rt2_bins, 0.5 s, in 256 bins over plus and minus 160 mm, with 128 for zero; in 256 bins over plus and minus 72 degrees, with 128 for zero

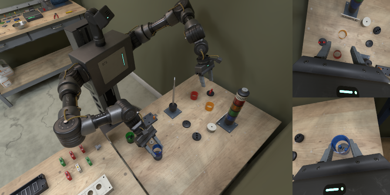R 636 -222 71, 73 0 -68, -1 -100 0, 49. L 647 250 183, 38 -7 -92, -18 -98 0, 62. Base. Camera 880 -498 862, -48 48 -73, 76 64 -8

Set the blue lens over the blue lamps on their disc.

0 128 127 115 129 128 128 146 128 128 128 128 128 128 111 128 128 128
